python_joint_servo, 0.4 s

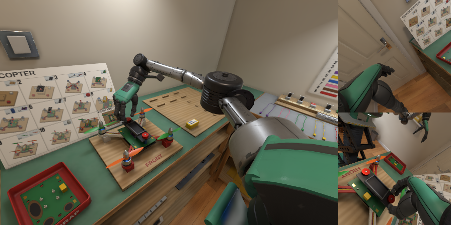R joints 104 49 -97 56 132 -93 -94, 558 -310 972, 0 1 -100, -20 98 1, 29, tips 15 25 124, 23 69 125, 7 69 125, -10 41 66, -21 39 59. L joints 53 75 -14 130 75 -94 42, 432 286 1086, 1 0 -100, -100 1 -1, 96, tips 15 12 123, 21 -106 124, 4 -106 125, -13 -107 122, -28 -104 102. Torso joints 229. Base. Head -46 26. Camera 129 -66 1302, 56 -64 -53, -71 -70 10
right.servo_j([1.816, 0.853, -1.695, 0.979, 2.307, -1.619, -1.639])
right.gripper.move(0.029)
right.move_thumb(0.015, 0.025, 0.124)
right.move_index(0.023, 0.069, 0.125)
right.move_middle(0.007, 0.069, 0.125)
right.move_ring(-0.010, 0.041, 0.066)
right.move_little(-0.021, 0.039, 0.059)
left.servo_j([0.925, 1.317, -0.252, 2.276, 1.300, -1.640, 0.735])
left.gripper.move(0.096)
left.move_thumb(0.015, 0.012, 0.123)
left.move_index(0.021, -0.106, 0.124)
left.move_middle(0.004, -0.106, 0.125)
left.move_ring(-0.013, -0.107, 0.122)
left.move_little(-0.028, -0.104, 0.102)
torso.move(0.229)
base.move(0.000, 0.000, 0.000)
head.move(-0.798, 0.455)

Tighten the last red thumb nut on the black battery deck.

right.servo_j([1.786, 0.747, -1.684, 0.832, 2.281, -1.768, -1.844])
right.move_thumb(0.014, 0.025, 0.124)
right.move_index(0.024, 0.069, 0.125)
right.move_ring(-0.010, 0.041, 0.065)
left.servo_j([0.922, 1.319, -0.252, 2.277, 1.301, -1.638, 0.737])
head.move(-0.796, 0.455)
